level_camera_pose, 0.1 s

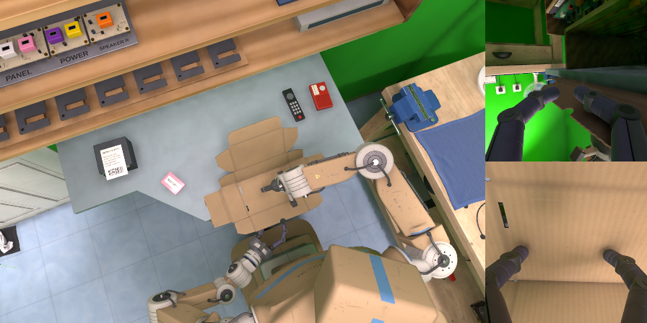R 141 1189 215, -6 99 14, -93 -1 -37, 89, tips 0 -53 146, 0 52 147. L 147 1218 71, 63 25 73, -76 0 65, 16, tips 0 17 146, 0 -15 146. Base. Camera 2087, 1 97 25, 100 -1 0
R535797304494599514407499463089t500500500i500500500 L537804268563525573424500565016t500500500i500500500 B500500500

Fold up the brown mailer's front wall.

R536799303495599513407500463074t500502500i500496501 L537799267561530574423500564016t500499500
